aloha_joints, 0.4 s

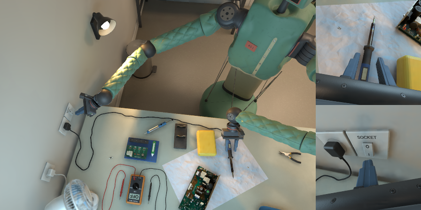R joints 49 47 -33 78 9 -68 -124, 1006 -672 148, 65 -57 -50, -65 -76 0, 0. L joints 99 34 -124 129 43 -95 -43, 652 155 41, 59 40 -71, 56 -83 0, 38. Torso joints 570. Base. Camera 1157 41 1257, -36 -29 -89, -58 82 -3
[1.725, 0.585, -2.170, 2.252, 0.757, -1.657, -0.745, 0.34, 0.849, 0.820, -0.571, 1.356, 0.156, -1.190, -2.160, 0.00, 0.570, 0.000, 0.000, 0.000]

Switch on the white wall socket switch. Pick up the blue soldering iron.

[1.703, 0.586, -2.196, 2.222, 0.721, -1.627, -0.743, 0.34, 0.865, 0.815, -0.571, 1.301, 0.162, -1.147, -2.180, 0.00, 0.569, 0.000, 0.000, 0.000]
